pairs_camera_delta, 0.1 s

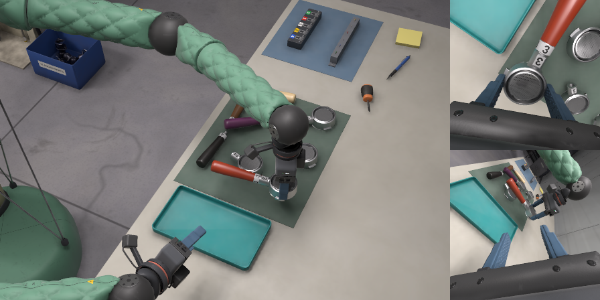R -68 192 1274, 52 -40 76, 44 -63 -63, 54. L 144 81 1486, 2 66 76, 7 -75 65, 69. Camera 1291, -3 -64 -77

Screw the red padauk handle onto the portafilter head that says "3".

R: position x=+0 y=+0 z=+0 rotation rx=-13.8 ry=+10.7 rz=-20.2 | L: position x=+4 y=+23 z=+28 rotation rx=+0.6 ry=+2.4 rz=+2.1 grip=-10
